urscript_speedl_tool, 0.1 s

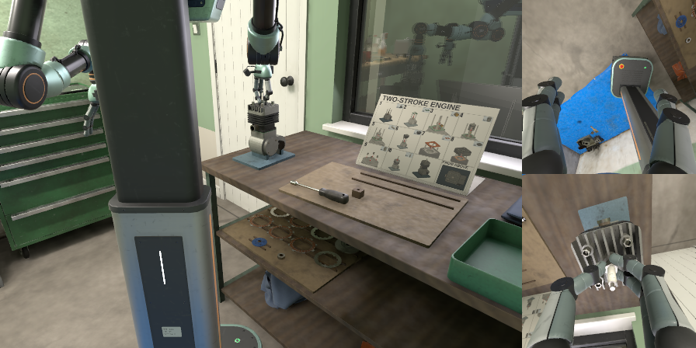R 3 288 1418, 0 100 1, -54 -1 84, 2, tips 0 -11 144, 12 9 146, -12 9 146. L -481 299 1070, 0 100 0, 100 0 -2, 126, tips 0 75 145, 12 -74 147, -12 -74 147. Base. Camera 540, -1 40 92, 100 2 0

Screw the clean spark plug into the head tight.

speedl(in_tool([0.006, -0.002, -0.002, -0.01, 0.02, 2.19]), a=5) # right
rq_move(255) # right
set_thumb([0.000, 0.000, 0.000]) # right
set_index([0.000, 0.000, 0.000]) # right
set_middle([0.000, 0.000, 0.000]) # right
speedl(in_tool([0.000, 0.000, 0.000, 0.00, 0.00, 0.00]), a=5) # left
rq_move(0) # left
set_thumb([0.000, 0.000, 0.000]) # left
set_index([0.000, 0.000, 0.000]) # left
set_middle([0.000, 0.000, 0.000]) # left
set_base([0.000, 0.000, 0.00])
